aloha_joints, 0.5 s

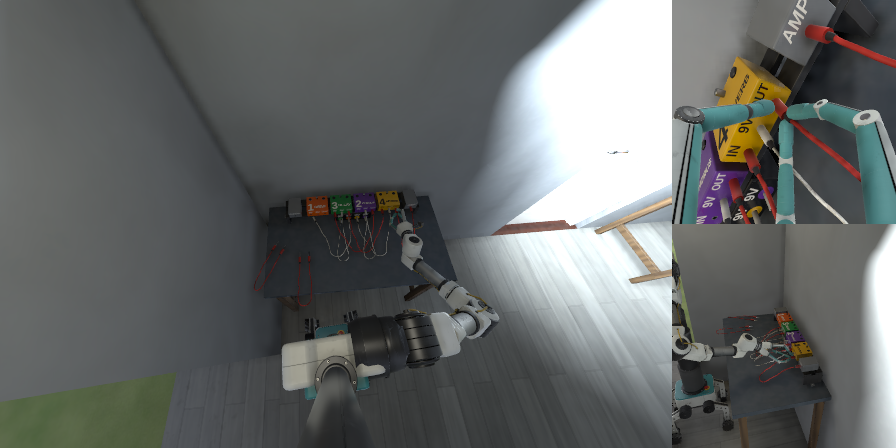R joints -1 56 -31 96 -23 -29 -93, 627 -452 105, 87 -12 -47, -47 8 -88, 12, tips 0 -18 200, 8 6 197, -7 7 197. Torso joints 481. Base. Camera 34 -20 1188, 47 -7 -88, -15 -99 -1
[-0.018, 0.985, -0.548, 1.682, -0.402, -0.515, -1.623, 0.07, 0.000, -0.018, 0.200, 0.008, 0.006, 0.197, -0.007, 0.007, 0.197, 0.481, 0.000, 0.000, 0.000]

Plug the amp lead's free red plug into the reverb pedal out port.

[0.017, 0.980, -0.566, 1.666, -0.384, -0.514, -1.637, 0.08, 0.000, -0.018, 0.200, 0.016, 0.008, 0.200, -0.016, 0.009, 0.200, 0.481, 0.000, 0.000, 0.000]
